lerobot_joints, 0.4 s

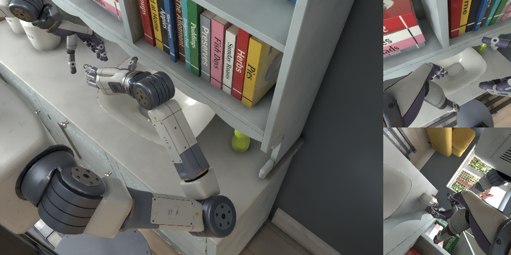R joints 38 30 -40 133 -98 64 76, 387 50 354, 59 74 -32, -81 54 -22, 96, tips 15 -12 123, 21 106 124, 4 106 125, -13 107 122, -28 104 102. L joints 58 72 -54 140 78 -70 74, 377 160 305, -28 -43 -86, -96 8 27, 88, tips 15 4 125, 21 -99 126, 4 -98 125, -12 -99 122, -28 -99 105. Torso joints 819. Base. Camera 32 -574 1161, 37 37 -85, 66 -75 -3
{"right_j1.pos": 37.7, "right_j2.pos": 30.1, "right_j3.pos": -39.6, "right_j4.pos": 133.1, "right_j5.pos": -98.5, "right_j6.pos": 64.3, "right_j7.pos": 75.6, "right_grip.pos": 100, "right_thumb_x.pos": 14.9, "right_thumb_y.pos": -12.0, "right_thumb_z.pos": 123.1, "right_index_x.pos": 21.1, "right_index_y.pos": 105.6, "right_index_z.pos": 124.2, "right_middle_x.pos": 4.0, "right_middle_y.pos": 106.3, "right_middle_z.pos": 125.3, "right_ring_x.pos": -12.5, "right_ring_y.pos": 106.7, "right_ring_z.pos": 121.6, "right_little_x.pos": -28.1, "right_little_y.pos": 104.4, "right_little_z.pos": 102.2, "left_j1.pos": 58.5, "left_j2.pos": 71.6, "left_j3.pos": -54.3, "left_j4.pos": 140.1, "left_j5.pos": 78.5, "left_j6.pos": -70.4, "left_j7.pos": 73.8, "left_grip.pos": 91, "left_thumb_x.pos": 15.1, "left_thumb_y.pos": 4.3, "left_thumb_z.pos": 124.7, "left_index_x.pos": 21.0, "left_index_y.pos": -98.6, "left_index_z.pos": 125.8, "left_middle_x.pos": 4.1, "left_middle_y.pos": -98.3, "left_middle_z.pos": 125.2, "left_ring_x.pos": -12.5, "left_ring_y.pos": -98.8, "left_ring_z.pos": 121.6, "left_little_x.pos": -28.3, "left_little_y.pos": -99.2, "left_little_z.pos": 105.1, "t1.pos": 819.5, "forward.pos": 0.0, "left.pos": 0.0, "turn_left.pos": 0.0}

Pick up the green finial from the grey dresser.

{"right_j1.pos": 21.2, "right_j2.pos": 35.2, "right_j3.pos": -29.9, "right_j4.pos": 131.6, "right_j5.pos": -87.4, "right_j6.pos": 54.3, "right_j7.pos": 91.1, "right_grip.pos": 100, "right_thumb_x.pos": 14.9, "right_thumb_y.pos": -12.0, "right_thumb_z.pos": 123.1, "right_index_x.pos": 21.1, "right_index_y.pos": 105.6, "right_index_z.pos": 124.2, "right_middle_x.pos": 3.9, "right_middle_y.pos": 106.3, "right_middle_z.pos": 125.3, "right_ring_x.pos": -12.6, "right_ring_y.pos": 106.7, "right_ring_z.pos": 121.6, "right_little_x.pos": -28.1, "right_little_y.pos": 104.3, "right_little_z.pos": 102.2, "left_j1.pos": 54.8, "left_j2.pos": 65.4, "left_j3.pos": -57.8, "left_j4.pos": 140.1, "left_j5.pos": 69.1, "left_j6.pos": -68.6, "left_j7.pos": 78.0, "left_grip.pos": 91, "left_thumb_x.pos": 15.3, "left_thumb_y.pos": 4.4, "left_thumb_z.pos": 124.7, "left_index_x.pos": 21.0, "left_index_y.pos": -98.6, "left_index_z.pos": 125.9, "left_middle_x.pos": 4.0, "left_middle_y.pos": -98.8, "left_middle_z.pos": 125.2, "left_ring_x.pos": -12.5, "left_ring_y.pos": -98.6, "left_ring_z.pos": 121.6, "left_little_x.pos": -28.2, "left_little_y.pos": -99.3, "left_little_z.pos": 105.5, "t1.pos": 819.5, "forward.pos": 0.0, "left.pos": 0.1, "turn_left.pos": 0.0}
